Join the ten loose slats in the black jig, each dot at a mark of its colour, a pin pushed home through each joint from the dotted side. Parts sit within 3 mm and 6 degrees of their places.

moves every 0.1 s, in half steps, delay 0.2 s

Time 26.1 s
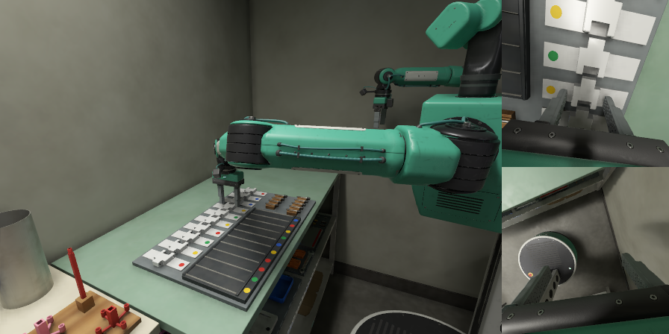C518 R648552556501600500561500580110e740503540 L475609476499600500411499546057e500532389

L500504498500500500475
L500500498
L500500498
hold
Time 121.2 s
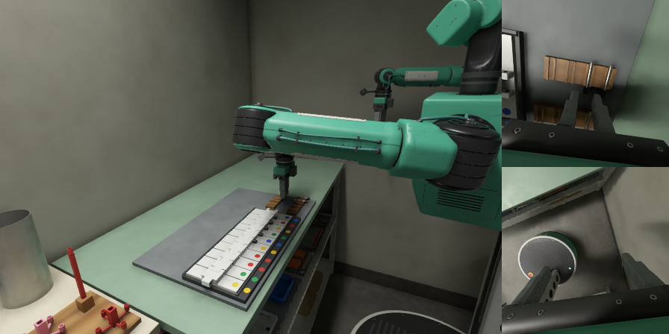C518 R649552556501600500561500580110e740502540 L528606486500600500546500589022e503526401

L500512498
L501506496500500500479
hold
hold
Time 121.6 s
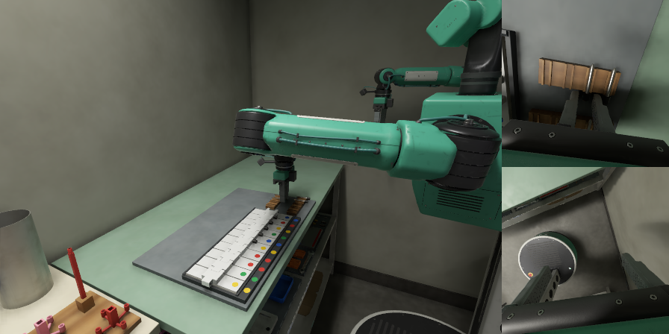C518 R648552556501600500561500580110e740503540 L528610486500600500546500589022e503527401

hold
L500494498
L500478498
L499460492
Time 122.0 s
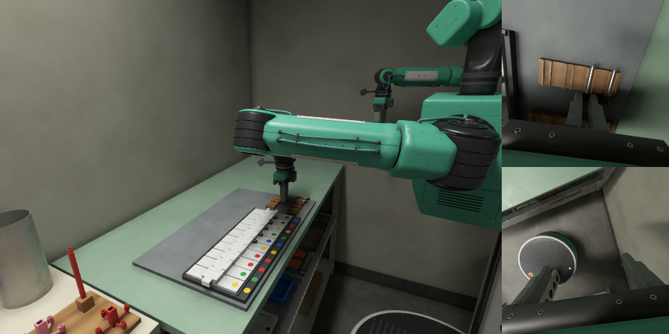C518 R648552556501600500561500580110e740503540 L528611486500600500546500589010e503527401

L490462458
L482476422
L472490392
L470496380e487494389
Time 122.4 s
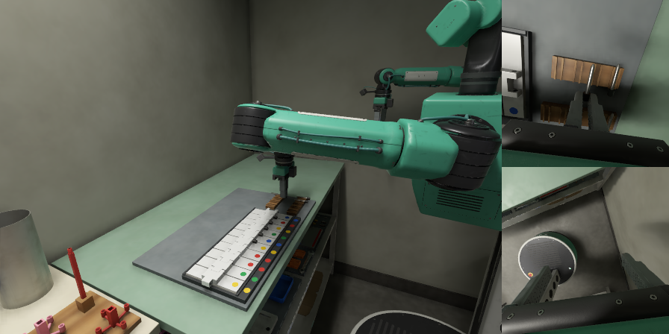C518 R649553556501600499561500580110e740503540 L527604481500600501546500589010e502524397

L471498378e493492377
L471498378e501498377
L471500378e509502376
L471498378
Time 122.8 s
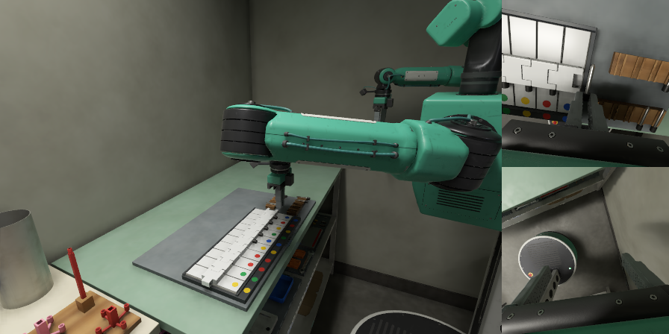C518 R648552556501600500561500580110e740502540 L521604457500600501546499589010e500522373

L471498376
L471498376
L469498378
L469500378
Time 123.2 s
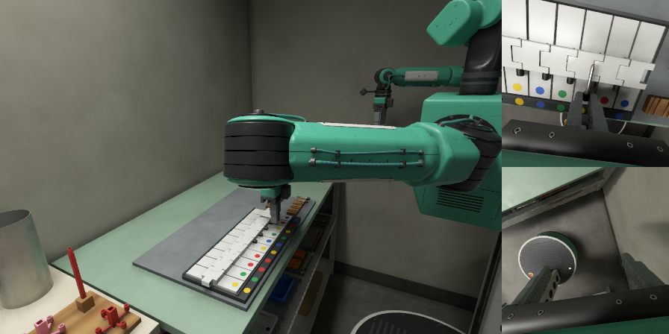C518 R648552556501600500561500580110e740503541 L514603428500600501546499589010e506525338

L472502382
L473506390500498502500
L482518424
L492528462
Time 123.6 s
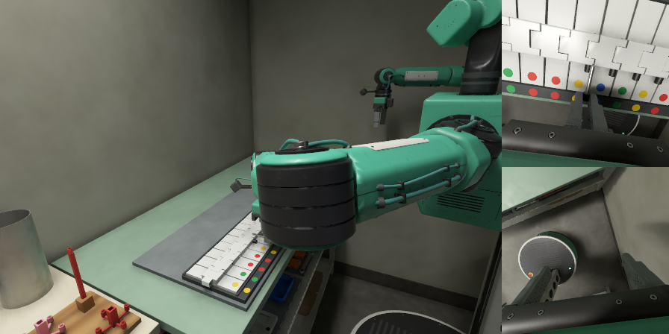C518 R648552556501600500561500580110e740503541 L508604403500600501545499589010e519532312

L498522490498500500500
hold
L502500500
hold
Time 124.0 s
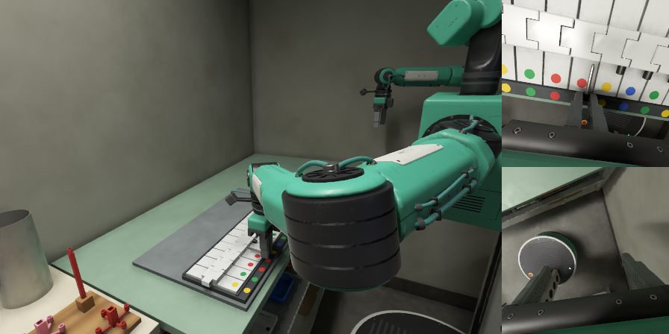C518 R648552556501600500561500580110e739503541 L506609398500600500545500589010e522533309

hold
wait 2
L502498500
hold
L502498500
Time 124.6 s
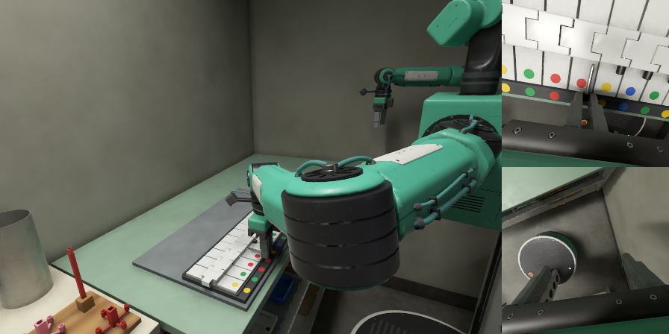C518 R648552556501600500561500580110e739503541 L506609399500600500545500589010e522533309

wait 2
L498500500
L496500501e495492509
L489500504
L482498509
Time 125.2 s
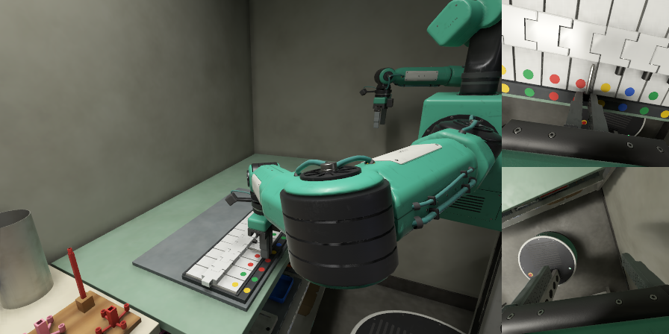C518 R648552556501600500561500580110e739503541 L506609399500600500545500589010e522533309

L474498514
L467498517
L467498517
L471498516
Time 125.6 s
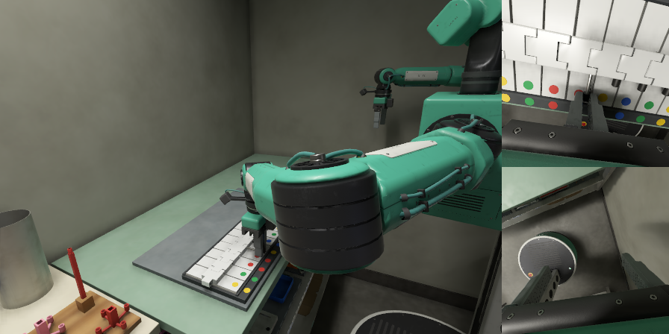C518 R648552556501600500561500580110e740502541 L501609401500600500545500589010e519532312

L480498511
L489498504
hold
hold
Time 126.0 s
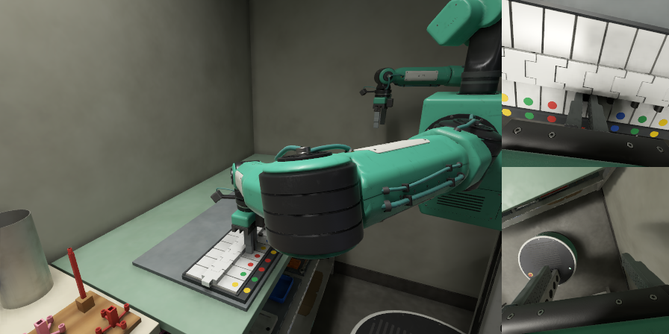C518 R648552556501600500561500580110e740502541 L496609404500600500545500589010e517531316

hold
L500500500500500500512
hold
hold
L502498498
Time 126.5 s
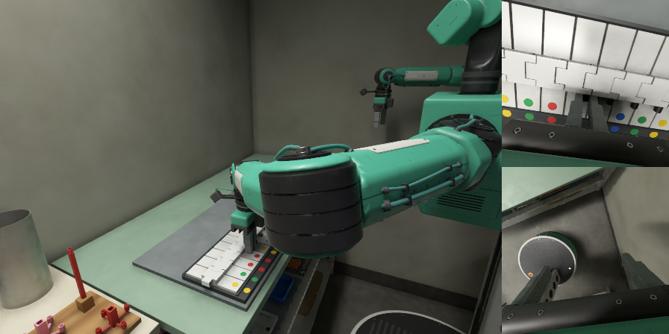C518 R648552556501600500561500580110e740502541 L496609404500600500545500589013e516531316

L502494498
L502476498
L506460503
L524466530e486480524
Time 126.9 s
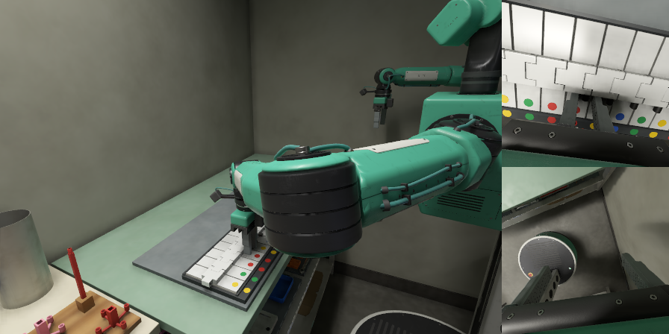C518 R648552556501600500561500580110e740502541 L496607404500600500545500589022e516531316

L547484562e467478558
L563496587e455476582
L572500596e452478598
L576500599e454478610
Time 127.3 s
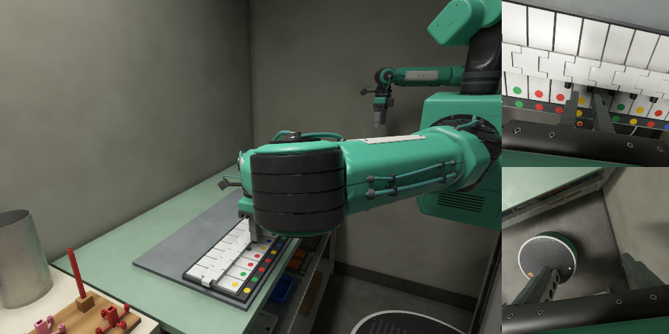C518 R648552556501600500561500580110e740502541 L504603416500600500545500589022e511527326

L578498599502502500500e460482615
L576498599e467484622
L574498599e474486626
L574498599
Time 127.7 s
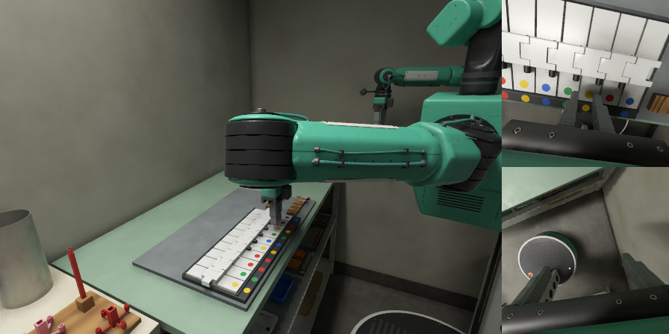C518 R648552556501600500561500580110e740503541 L517603434499600500546500589022e504523343

L574498599
L574498597
L574498597e506496627
L572500596e516496628
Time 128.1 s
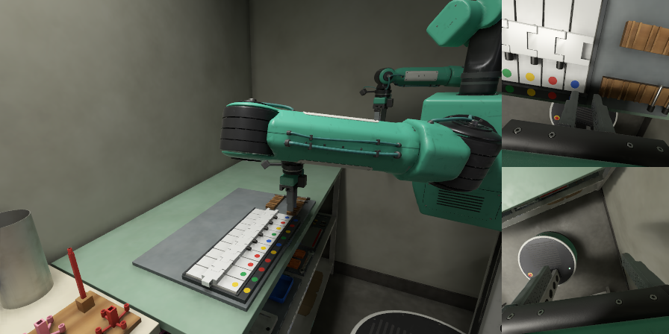C518 R648552556501600500561500580110e740503541 L533603456500600500546500589022e500521370

L567500591e521502615
L552508569e520512590
L532514541e514510555
L514510516e508508528
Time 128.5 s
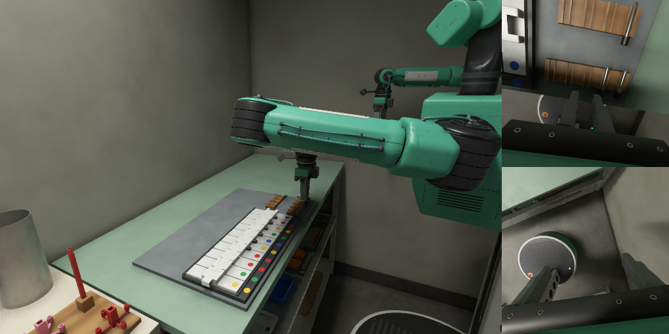C518 R649553556501600500561500580110e740503540 L547603476500600500546500589022e503520396

hold
hold
hold
hold
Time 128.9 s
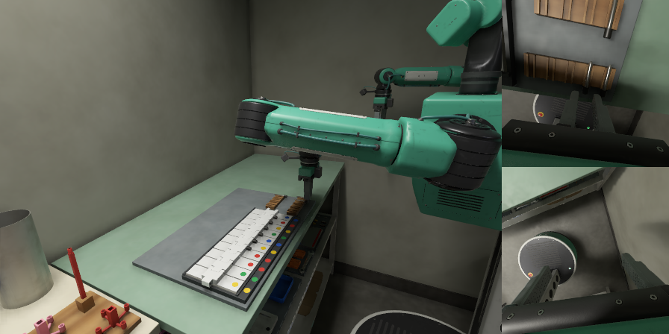C518 R648552556501600500561500580110e740502541 L550605480500600501546500589022e505522404

hold
hold
L499498494
hold
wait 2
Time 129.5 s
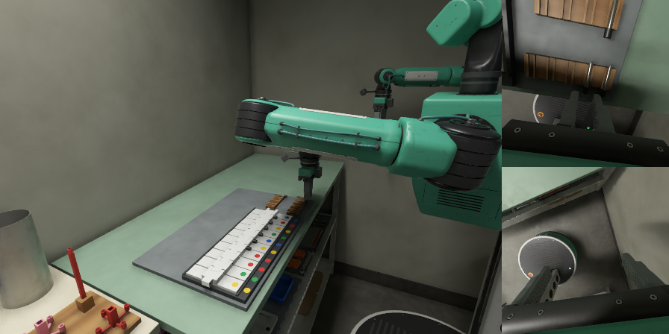C518 R648552556501600500561500580110e740502541 L550605480500600501546499589022e504522403

L500510498
L500520498
L503524496
L500522498
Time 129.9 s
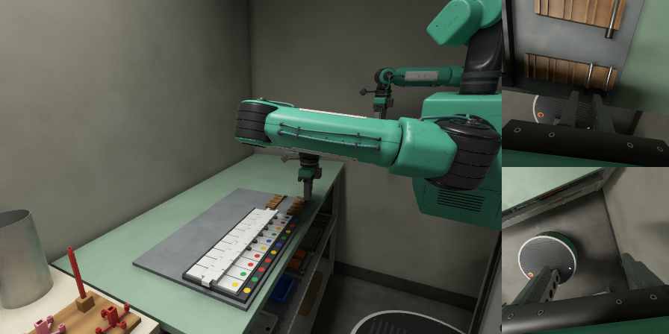C518 R648552556501600500561500580110e740503541 L550607479500600501546499589022e504523404

L500514498
L500504498500500500479
hold
hold
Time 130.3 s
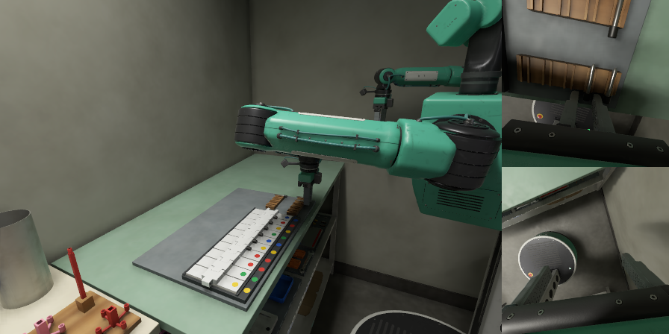C518 R648552556501600500561500580110e740502541 L550610479500600501546500589016e504525404

hold
L501496496
L501478496
L495460491
L478462458
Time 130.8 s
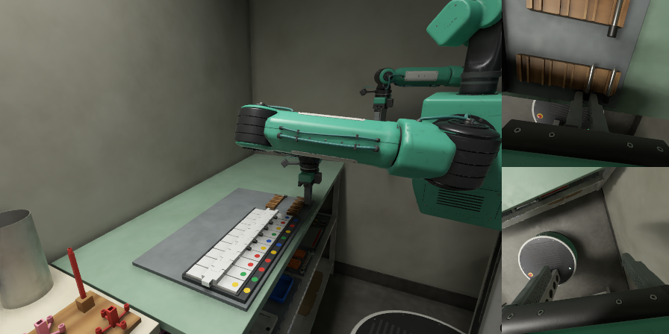C518 R648553556501600500561500580110e740502541 L550609479500600501546500589010e504524404

L458478421
L442490392e477490377
L438496381e483496364
L436498377e494498357
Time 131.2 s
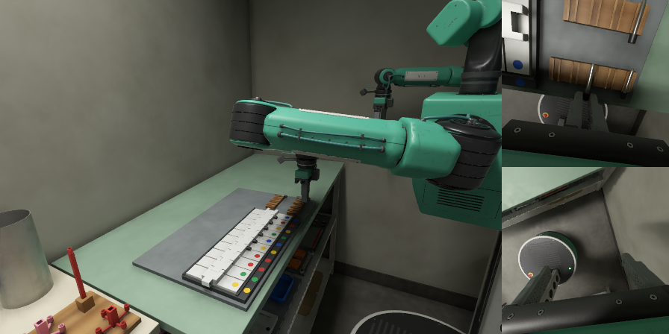C518 R648552556501600500561500580110e740503541 L542604465500600501546499589010e501521387

L434498376
L436498379
L434500376
L434500376e540516348
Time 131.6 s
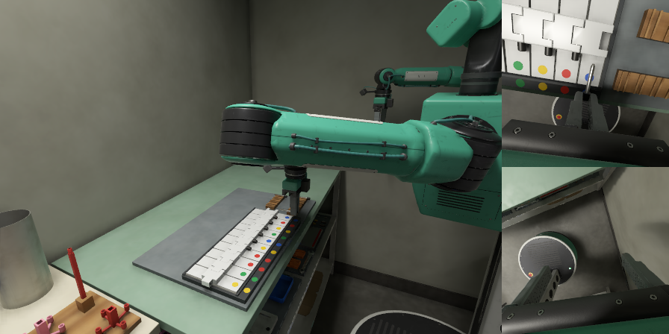C518 R648552556501600500561500580110e740503540 L529604440500600501546499589010e501522355

L434498376e552518360
L436498381e561526368
L434500378e570534375
L434500378
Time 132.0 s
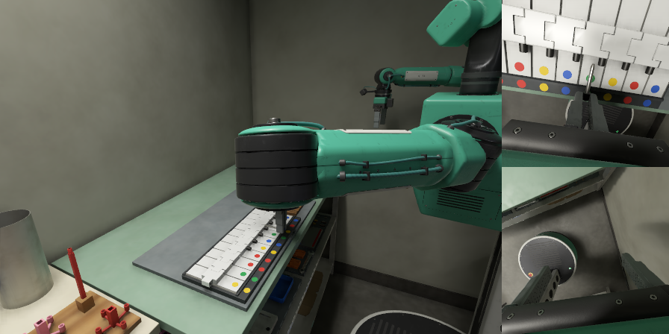C518 R648552556501600500561500580110e740503541 L515604414500600501546499589010e512527323

L439502385
L458518421
L474532458
L490524486
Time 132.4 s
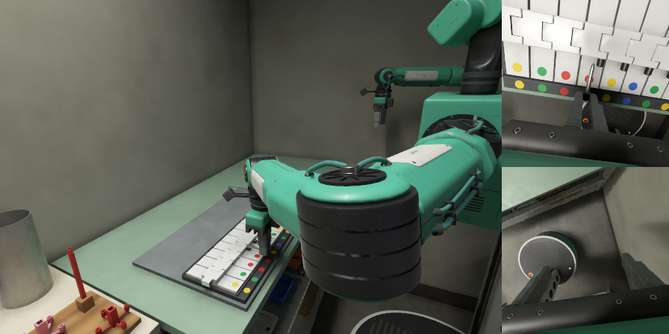C518 R648552555501600500561500580110e740503541 L504604393500600501546499589010e525533306

L499508496
hold
hold
L500498500
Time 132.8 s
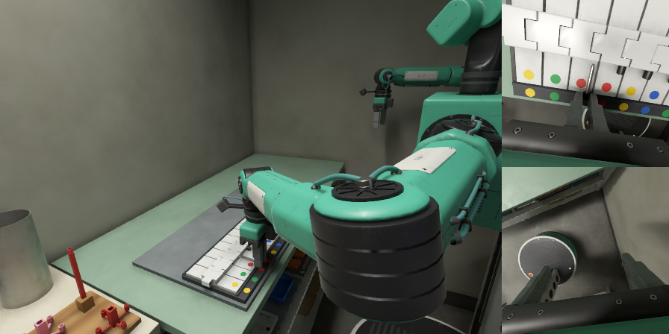C518 R648552556501600500561500580110e739503541 L502609390500600500546500589010e528535302

hold
L500498502500498500500
L498498502
L493498503
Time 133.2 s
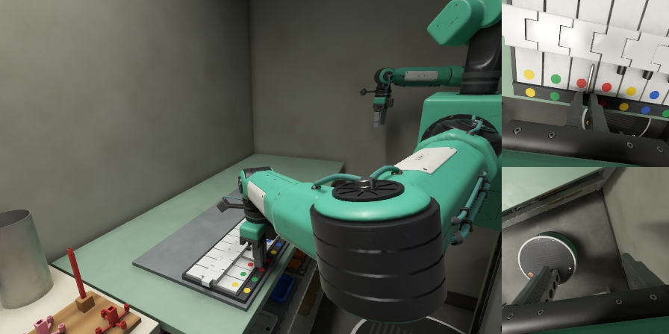C518 R648552556501600500561500580110e739503541 L502609390500600501546500589010e528535302

L487498506
L478500511
L469500515
L467498517
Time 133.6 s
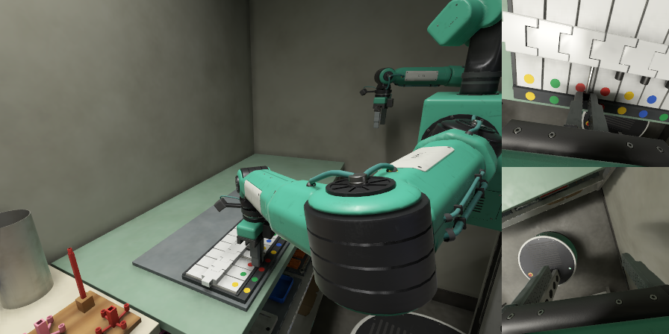C518 R648552556501600500561500580110e739503541 L500609391500600500545500589010e527534304

L467498517
L474498512
L485498508
hold
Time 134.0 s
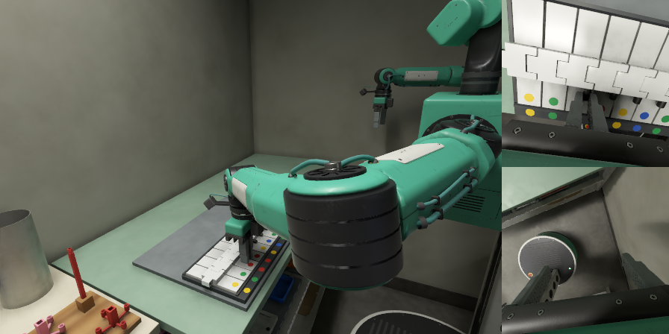C518 R648552556501600500561500580110e740503541 L492609395500600500545500589010e522533309

hold
hold
L500498500502500500512
hold
hold
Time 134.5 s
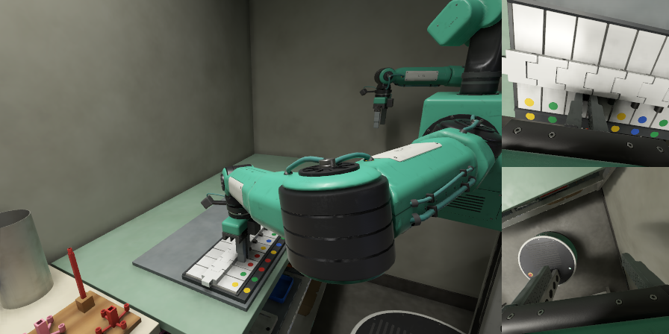C518 R648552556501600500561500580110e740503541 L491609395500600500545500589013e521533310

hold
L500488498
L500468498
L511462522e489482517
L529474563e463468553
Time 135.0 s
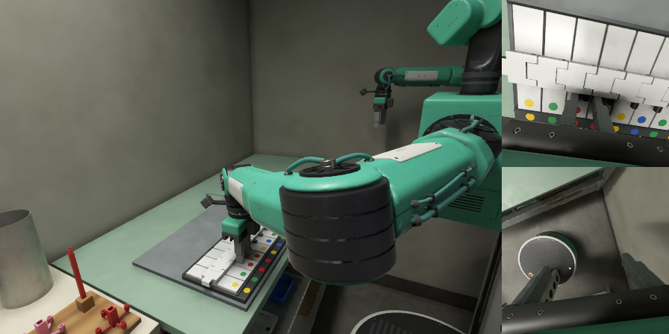C518 R648552556501600500561500580110e740503541 L491607395500600501545499589022e522532309

L545488600e444466584
L552498620
L555500624
L557498626500500500500
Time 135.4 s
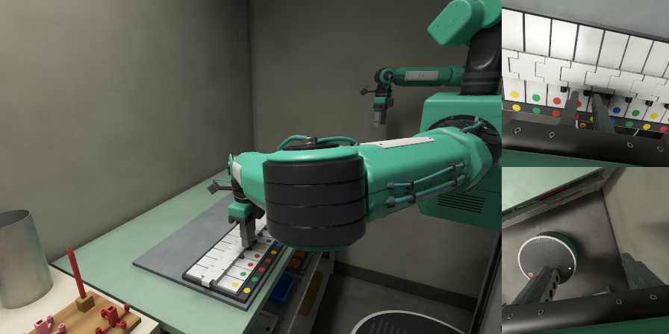C518 R648552555501600500561500580110e739503541 L496602407500600501545499589022e515527318

L557498626e453476634
L555498626e464478640
L555500628e474484642
L553500626e484494639
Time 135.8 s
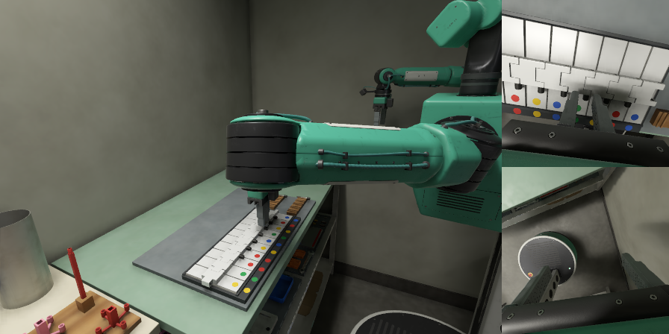C518 R648552556501600500561500580110e740503541 L507603434500600500545500589022e504522345

L555498626502502500500e494498639
L555498626e505500638
L553498624e513504634
L553498624e522508631
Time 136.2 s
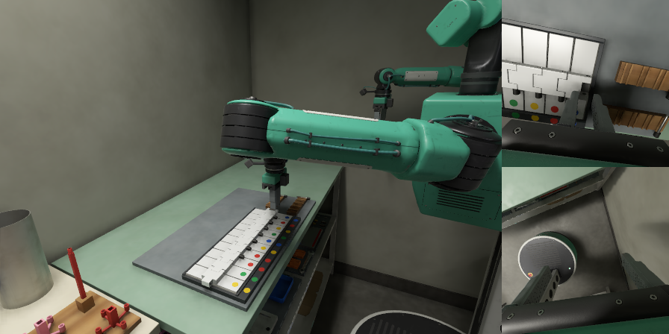C518 R648552556501600500561500580110e740503541 L519603462500600500546500589022e500520375

L546504606e526512615
L533512574
L518512541
L506506513
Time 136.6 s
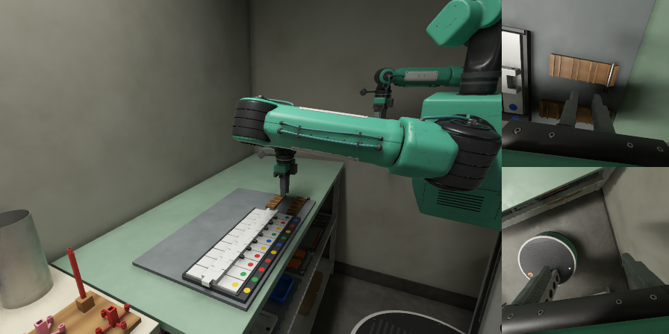C518 R649553556501600500561500580110e740503541 L529603487500600500546500589022e504521402

hold
hold
hold
L498510498
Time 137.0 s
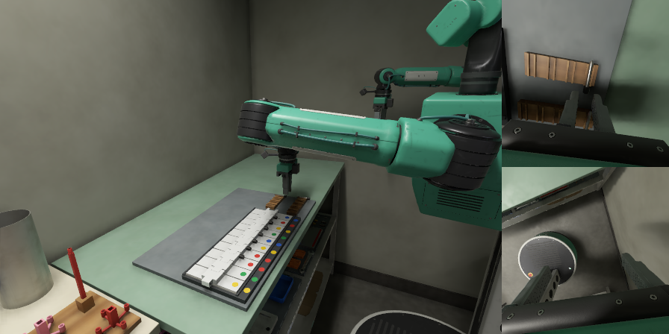C518 R648552556501600500561500580110e740503541 L532605493500600501546500589022e506523408

L498520498
L498524498
L500520498
L500514498
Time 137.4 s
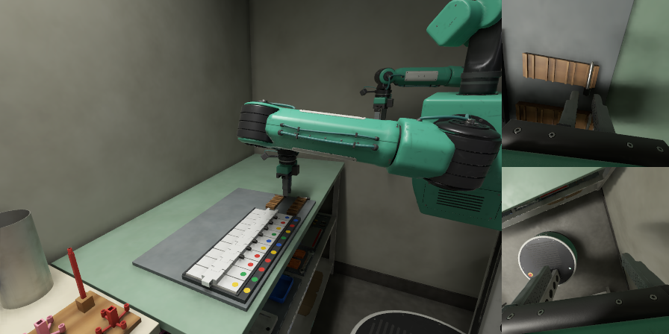C518 R648552556501600500561500580110e740503541 L532608493500600501546500589022e506525408

L500506498500500500479
L500500498
hold
hold
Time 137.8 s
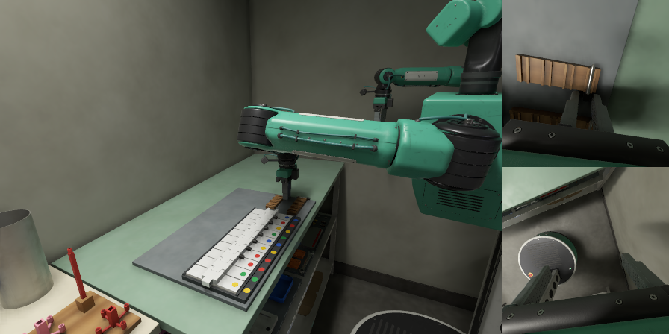C518 R648552556501600500561500580110e740503541 L532611493500600501546500589011e506526409

L500494498
L500478498
L498460490
L487462453
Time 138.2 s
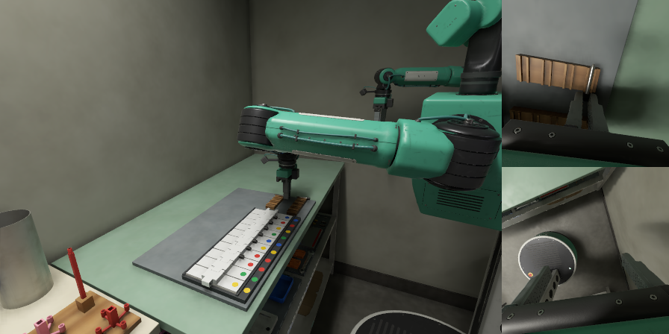C518 R648553556501600500561500580110e740503541 L531609493500600501546500589010e506525408

L475476413e477478415
L464490381e475486391
L460496370e477490373
L459498364e485496364
